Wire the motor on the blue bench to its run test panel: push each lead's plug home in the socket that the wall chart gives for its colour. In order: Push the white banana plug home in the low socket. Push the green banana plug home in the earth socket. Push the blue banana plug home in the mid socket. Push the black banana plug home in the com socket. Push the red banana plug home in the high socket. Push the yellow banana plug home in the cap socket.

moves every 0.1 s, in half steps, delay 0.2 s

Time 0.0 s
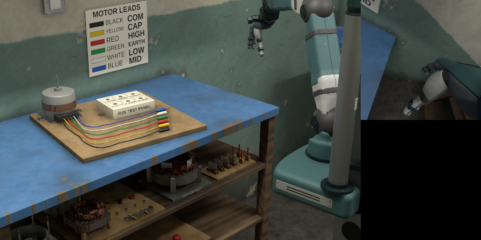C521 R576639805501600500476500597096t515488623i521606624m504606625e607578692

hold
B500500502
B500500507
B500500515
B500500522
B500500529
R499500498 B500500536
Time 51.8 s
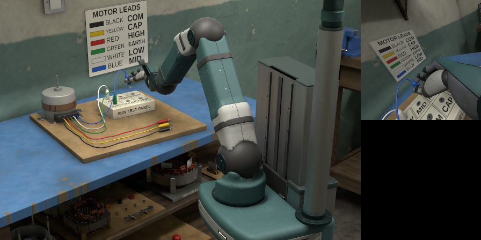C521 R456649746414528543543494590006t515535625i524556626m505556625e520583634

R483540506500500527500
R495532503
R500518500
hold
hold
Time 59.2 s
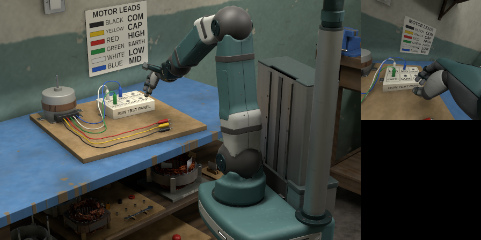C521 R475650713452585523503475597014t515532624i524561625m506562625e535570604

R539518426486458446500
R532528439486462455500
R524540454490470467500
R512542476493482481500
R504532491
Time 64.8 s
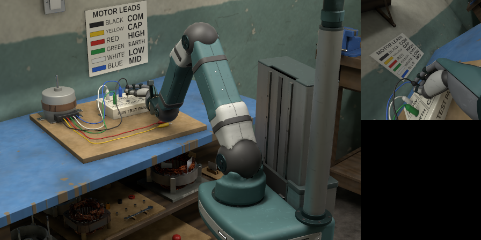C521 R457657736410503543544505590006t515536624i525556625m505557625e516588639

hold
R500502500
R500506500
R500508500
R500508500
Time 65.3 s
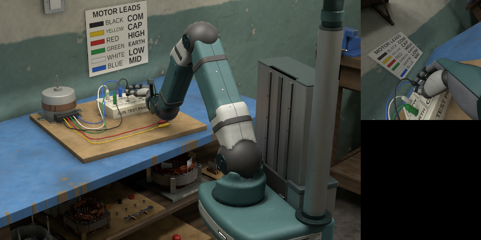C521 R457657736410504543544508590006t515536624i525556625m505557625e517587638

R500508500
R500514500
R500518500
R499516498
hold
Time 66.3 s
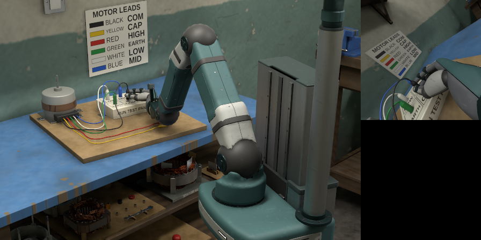C521 R457661736410504543544507590006t515536624i524556625m505558625e516589640

R500494500502500499500t500497500i501503500m500503500
R497490499504500498500t501496500i500505500m500505500
R496482497506500499500
R495476498508498498500i500504500m500502500
R495478498507498496500t500499500i500503500
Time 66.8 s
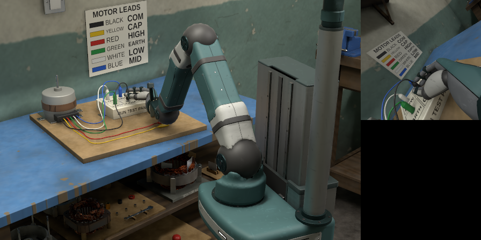C521 R457659736410504543544506590014t515532624i525560626m505561625e516589640

R496484497505500497500i499502500m501500500
R499490498
R500496500502500499500
hold
Rt499504500i500494500m500495500
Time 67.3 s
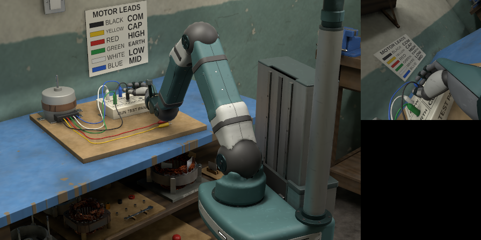C521 R456655735410504543543500590018t516530624i524564626m506563625e517587638

hold
Rt500504500i500494499m500495500
Rt500504501i500493500m500501500
Rt500504500
Rt500504500i500495500
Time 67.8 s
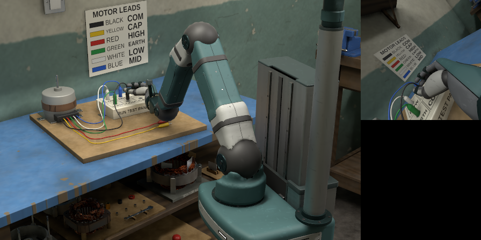C521 R457655735410504543543500590010t515534624i524558626m506559626e517587638

Rt500506500i500493499
Rt500505500i500493499
Rt500504499i499497499m500497499
Rt501511496i498493498m500493498
Rt501513495i497493497m500492497
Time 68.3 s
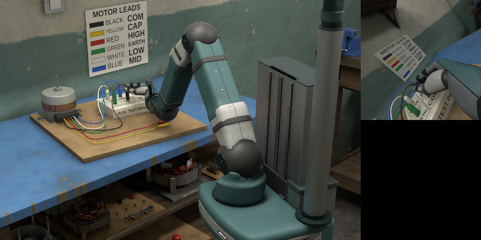C521 R456655735410504543543500590002t515539625i525551626m506561626e517587638

R500506500
R499512498
R499516498t501514495i498492497m499493497
R500520500t501516494i497491497m499491497
R498524501t501518493i497490496m499490496
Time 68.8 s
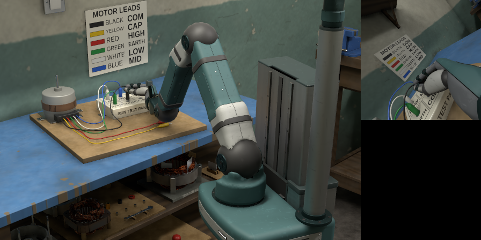C521 R456656735410503543543500590000t516540624i524550625m507560625e516588639

R498524501t501521491i496490495m499488495
R499526498497500499500t501523490i496489495m499487494
R500524500t501524489i496488495m498486494
R498524501
R498524501
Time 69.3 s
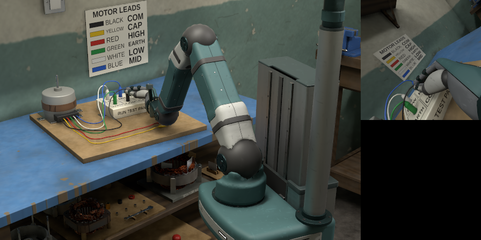C521 R457658735410503543543499590000t517541624i523550625m507560626e515589640

hold
hold
R500512500497500499500t500521490i497490495m500488494
R502504499500500500500t498509496i499500499m500494497
R512498494500502500500t497495499i499509500m500501499
R527490486498504496500t497493500i498510500m500500499
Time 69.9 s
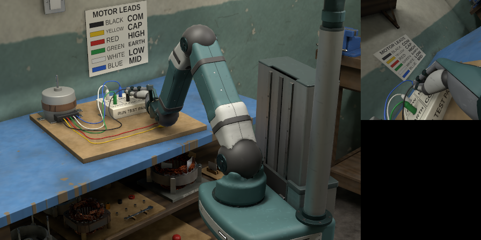C521 R457658735410502543543499590000t519541624i525549625m506560626e515590641

R540482477496504484500t498489501i499512500m500501499
R544472471498504470500t499492501i500508500
R536468470498500452500t500496500i500503500
R528470472495496437500t500499500
R527472473492492432500
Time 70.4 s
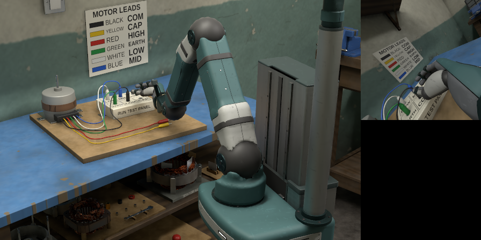C521 R465654730413516546545493589016t515532624i524563625m506562625e521583633

R527472473492488432500
R524476472491482433500
R524480472491478433500
R524490472489474434500
R526498471488472437500
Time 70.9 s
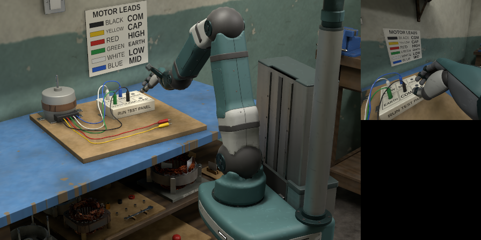C521 R472650723431562537528477593016t515531624i524562625m506563625e531572614

R526506471487468439500
R527510469488464441500
R527514469486460442500
R527518469484460447500
R523530475485464458500
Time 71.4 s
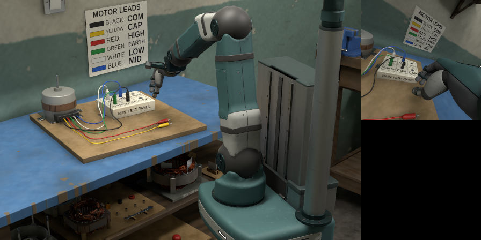C521 R481651714475596513484482597016t515531624i524562625m506563625e535570606

R517540480488470468500
R508540489493482481500
R503532496
R502520499
hold
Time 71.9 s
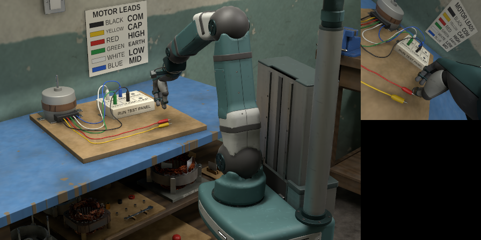C521 R487660708503600501457500590016t515531624i524562625m506563625e533571609

hold
hold
R498516501
R500534500
R501546502
R501546502501502502500
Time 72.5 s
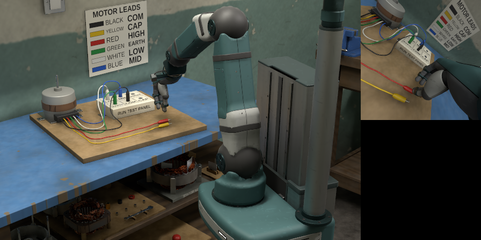C521 R487663708503600501457500590016t515531624i524562625m506563625e533571610

R500538500
R500530500
R500516500
hold
hold
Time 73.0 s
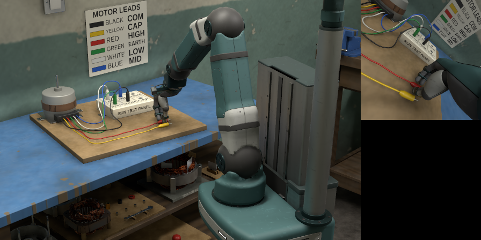C521 R487673708502600501458500591016t515531624i524562625m506563625e531573615

Rt500504500i500496500m500495500
hold
Ri500495500
Ri500495500m501500500
Rt500501500i500495500
R500504500i500498500m500499500
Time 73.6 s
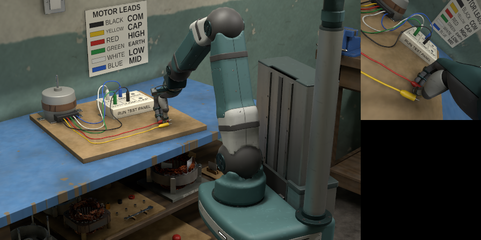C521 R487673708502600501458500591011t515532625i524558625m506559625e531573615

Rt501511497i499496498m499495498
Rt502521493i498492497m499490496
Rt503528489i497489495m499488494
Rm499490495
Ri498488495m499489495
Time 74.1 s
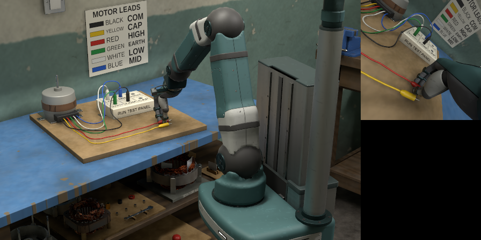C521 R487673708502600501458500591009t515532625i524555625m506558625e531573615

hold
hold
R501488502501504502500
R501468502502508508500
R501442502505514513500
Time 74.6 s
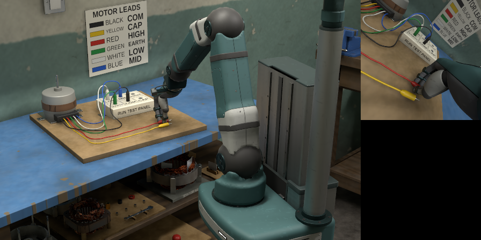C521 R487673708502600501458500591007t515534624i524555625m506557625e531573615

R501426502506520520500
R495422516508528529500
R487432531511536539500
R475456548512540550500
R470480560513540556500
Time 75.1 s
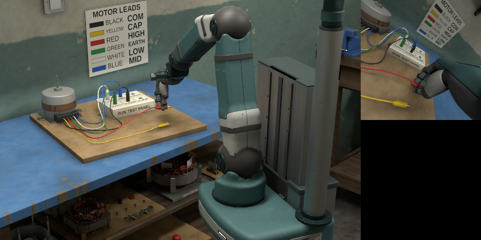C521 R486659710487599506473490596006t515535624i524555625m506557625e534571607

R466494566512538559500
R465496567511534562500
R465498567511532566500
R464500570511528566500
R464500570510524569500
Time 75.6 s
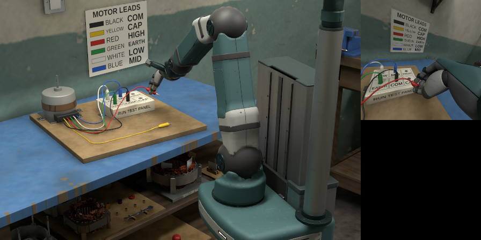C521 R477651726447580527517479596006t515535624i524555625m506557625e532572614

R464500570509520570500
R463502568509516570500
R463506568509512570500
R469522558506506560500
R478538545505504545500
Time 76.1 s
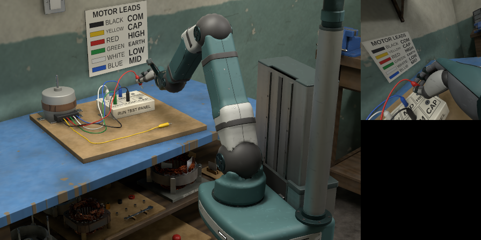C521 R466649745418534546546492589006t515535624i524555625m506557625e524581632

R489540526504502525500
R496532509501500511500
R500518500
R502508499i497487495
R503504501
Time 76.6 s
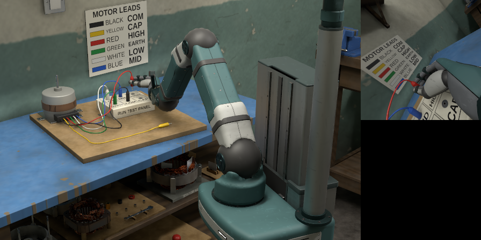C521 R460655755413503549549506587006t515535624i524555625m506557625e517594646

hold
hold
R500500500
hold
R499502498496500502500
R501504497492500502500
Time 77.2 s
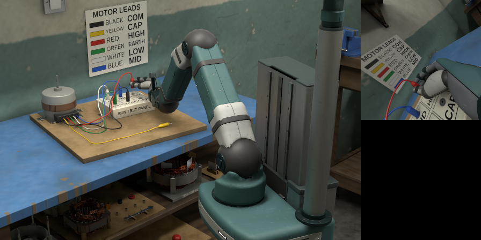C521 R460656755413503549549506587006t515535624i524555625m506557625e517594647

R501504497492500502500
R500504500
R500506500
R500508500
R500508500
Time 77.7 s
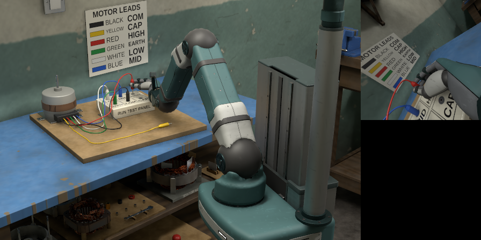C521 R460657755413504549549511587006t515535624i524555625m506557625e517594646

R500508500
R500514500
R500518500
R500516500t504525490i496487494
hold
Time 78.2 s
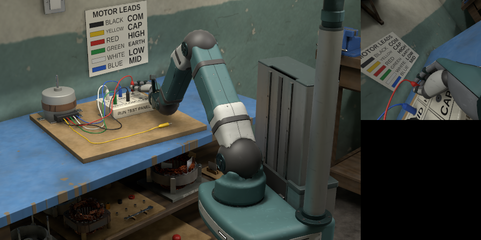C521 R460660755413503549549510587006t515535624i525555625m506557625e516595647

hold
R500504500500500500500t502519493i498490496m499491496
R498500501t501507498i500496499m500497499
R497496499502500499500t500499500i501501500m500501500
R497490499505500497500t500497500i500503500m500503500
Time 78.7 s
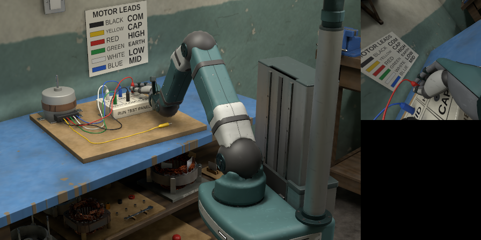C521 R460661755413503549549510587007t515535624i523555625m506557625e516596648

R496480497509498495500t500495500i500505500m500505500
R495474496510498493500i500507500m500505500
R495478496510498493500t500498500
R496484497507500496500i500503500
R497492499504500498500t500501500
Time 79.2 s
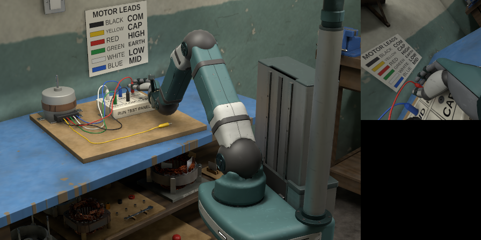C521 R459658754413504549549504587017t515530624i524560626m506562625e516595647

hold
hold
Rt500505500i500494500m500495500
Rt500505500
Rt500505500i500494500m500494500
Rt500505500i500494500m500500499
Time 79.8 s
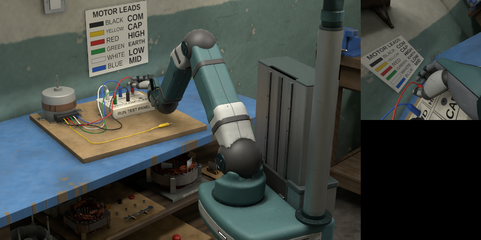C521 R459655754413504548548500588015t515532624i524561626m506562626e516594646

Rt500505500i500494500
Rt500505500i500494499m500501499
Rt500505500i500493499
Rt500500499i500494499
Rt500502499i499495499
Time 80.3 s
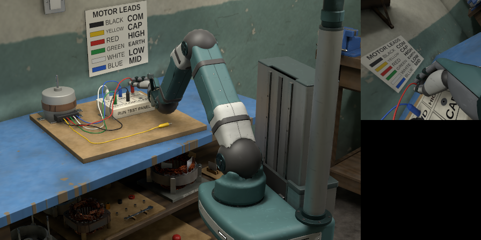C521 R459655754413504548548500588004t515538625i524553626m507561625e516594647

Rt501510497i498495498m500496499
Rt501515496i497495498m499494498
hold
R500500500
R500506500t501513495i498493497
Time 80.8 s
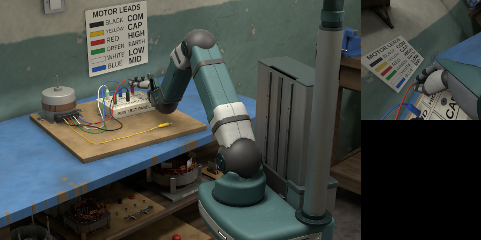C521 R459655754413504548548500588001t515540625i524551626m506561625e516594647

R500512500t501514495m500494498
R500516500500500500500t501515495i498492497
R500520500t501517493i498491496m500492496
R498522501t501519492i497490496m499490496
R498524501t501521491i496489495m499489495
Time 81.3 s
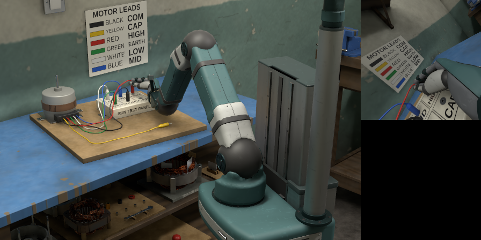C521 R459656754413503548548499588000t516541624i524551626m506561626e516595647

R500526500t501523490i496488495m499488495
R500528500t501524489i496487495m499487495
R500524500
R498524501
Rm499487494
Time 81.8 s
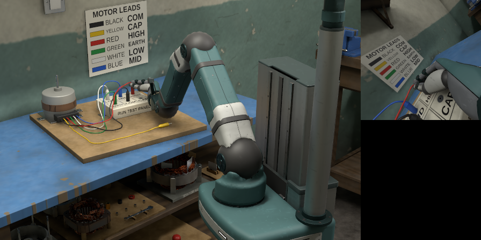C521 R459658754413502548548499588000t518542624i524550626m506561626e515596649

R498524501t500525489i496487494
hold
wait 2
R500514500497500499500t500521491i497488495m499488495
R502504499500500500500t499508496i500499499m500493497
R512500494500502500500t498493499i500506499m500499499
